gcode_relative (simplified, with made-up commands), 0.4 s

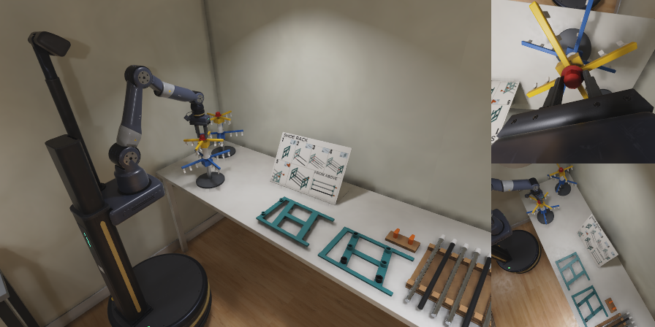R 515 -37 306, 0 0 -100, -28 96 0, 40. Base. Camera -517 -1253 960, 66 58 -48, 62 -78 -10

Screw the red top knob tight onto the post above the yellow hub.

G91 G1 X-0.4 Y-0.8 Z0.6 A-0.4 B-0.4 C45.7 S39.9
